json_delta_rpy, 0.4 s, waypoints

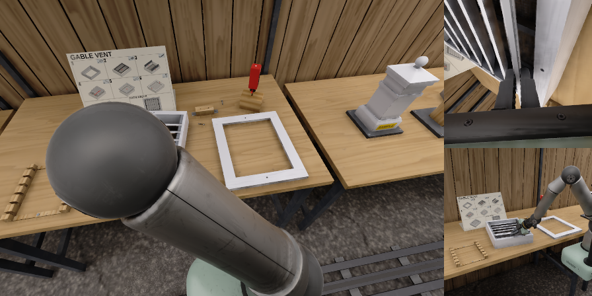R 443 385 96, 64 41 -66, -75 14 -64, 6. Base. Camera 7 137 695, 62 -10 -78, -17 -99 0

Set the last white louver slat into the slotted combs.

{"arm": {"position": {"x": 22.7, "y": -3.5, "z": -27.1}, "rotation": {"roll": -0.5, "pitch": 0.1, "yaw": -0.5}, "grip": 0.00}, "base": {"forward": 0.0, "left": 0.1, "turn_left": 0.0}}
